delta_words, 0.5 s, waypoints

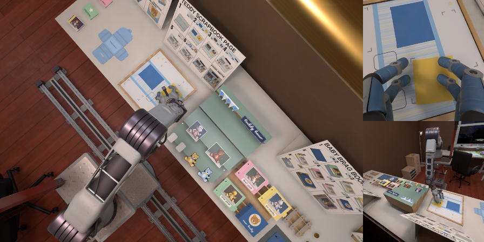R -102 1156 233, -27 82 51, 88 -2 48, 52, tips 18 -34 147, 18 34 147, -18 33 147, -18 -34 147. Base. Camera 1192, -1 100 6, 100 1 0

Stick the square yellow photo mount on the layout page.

R left 6 down 8 near 3 tipnear 3 tipleft 5 open 10t500495500i500505500m500506500r500495500 B500500500
